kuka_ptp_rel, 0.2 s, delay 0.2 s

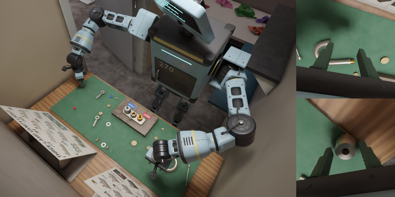R joints 54 87 -73 96 84 -59 46, 322 -566 46, 0 0 -100, -59 -81 0, 55. L joints 110 30 -118 85 99 -67 -125, 522 186 143, 0 0 -100, 4 -100 0, 50. Torso joints 498. Base. Camera 785 244 1058, -51 -29 -81, -57 82 7

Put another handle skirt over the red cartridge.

R: PTP_REL {A1 -0.01, A2 -0.06, A3 0.00, A4 -0.08, A5 0.01, A6 0.02, A7 -0.03}
R: GRIP(35.7)
